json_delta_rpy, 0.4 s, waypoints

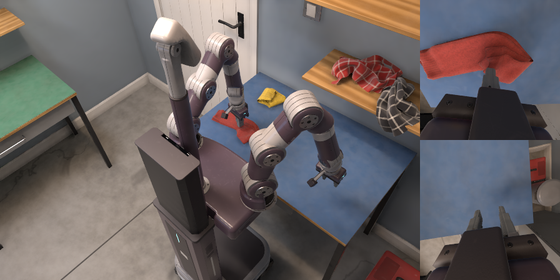R 328 -324 912, 31 -1 -95, -1 -100 0, 40. L 385 194 815, 6 -5 -100, -18 -98 3, 0. Base. Camera -453 -601 2066, 41 51 -76, 71 -70 -9

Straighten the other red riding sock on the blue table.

{"right": {"position": {"x": 0.0, "y": 0.0, "z": -0.1}}, "left": {"position": {"x": 12.4, "y": -0.1, "z": 0.3}, "rotation": {"roll": 0.0, "pitch": -0.1, "yaw": 0.0}}, "base": {"forward": -10.9, "left": 0.0, "turn_left": 0.0}}
